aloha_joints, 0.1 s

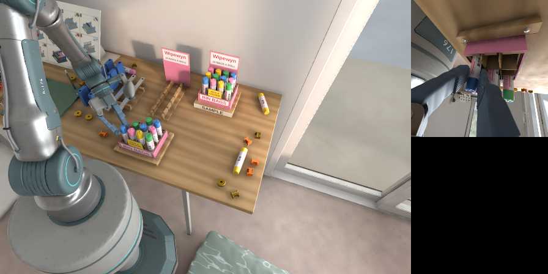R joints -22 29 130 -30 63 167, 322 -1 96, -34 -62 -71, 86 -51 3, 22. Torso joints 124. Base. Camera -125 -458 827, 57 18 -80, 33 -94 2
[-0.385, 0.501, 2.265, -0.526, 1.093, 2.919, 0.24, 0.124, 0.000, 0.000, 0.000]

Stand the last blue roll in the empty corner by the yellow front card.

[-0.386, 0.501, 2.265, -0.525, 1.094, 2.918, 0.41, 0.124, 0.000, 0.000, 0.000]
